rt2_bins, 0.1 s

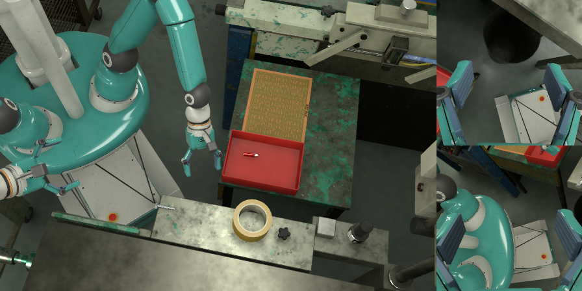R 387 -85 1207, -12 83 -54, 90 -14 -42, 96. L 491 219 970, 52 -27 -81, -27 -95 14, 78. Camera 918 -44 2180, -35 26 -90, 55 83 2

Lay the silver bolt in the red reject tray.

0 128 128 128 128 128 128 0 129 115 134 131 127 115 47
